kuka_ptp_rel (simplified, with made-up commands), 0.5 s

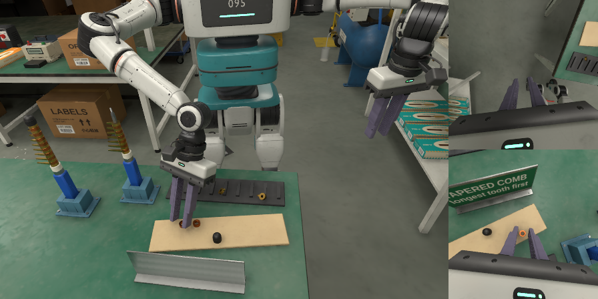R joints 93 20 -120 81 -108 66 104, 586 -169 36, 33 -22 -92, -55 -83 0, 28. L joints 96 58 -93 95 -82 96 -131, 457 324 177, -10 -3 -99, 21 -98 0, 26. Torso joints 363. Base. Camera 1028 -31 590, -79 -3 -62, 1 100 -6

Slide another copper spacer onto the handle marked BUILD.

R: PTP_REL {A1 -1.12, A2 -0.24, A3 -0.32, A4 -0.76, A5 -0.91, A6 -0.95, A7 0.40}
